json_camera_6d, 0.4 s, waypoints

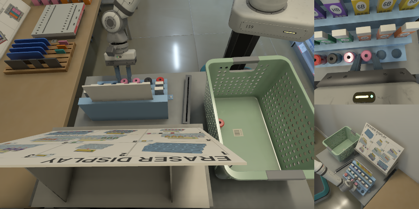R -132 -96 736, 5 85 53, -100 3 6, 30. Camera 1427, -7 -50 -86
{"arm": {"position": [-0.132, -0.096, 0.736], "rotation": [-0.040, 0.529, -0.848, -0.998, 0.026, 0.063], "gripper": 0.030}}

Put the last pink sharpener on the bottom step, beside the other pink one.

{"arm": {"position": [-0.132, -0.096, 0.737], "rotation": [-0.051, 0.525, -0.849, -0.997, 0.020, 0.073], "gripper": 0.040}}
